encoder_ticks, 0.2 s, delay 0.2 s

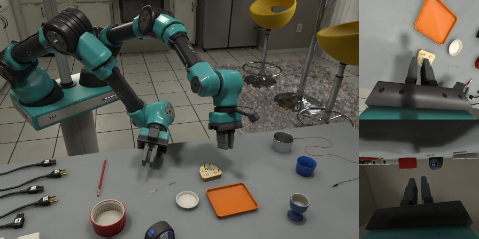R joints -17 64 99 -105 82 -36, 738 -99 866, 56 -75 -34, 77 63 -14, 12. L joints -11 66 50 -10 48 4, 878 98 905, 31 -26 -92, -19 -96 21, 12. Camera 1306 -514 1451, -61 59 -53, 69 72 1
1851,2780,3179,852,2979,1639,12,1924,2797,2613,1935,2593,2098,12

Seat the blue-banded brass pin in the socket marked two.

1832,2807,3068,1010,2959,1879,12,1945,2763,2629,2012,2619,2081,12
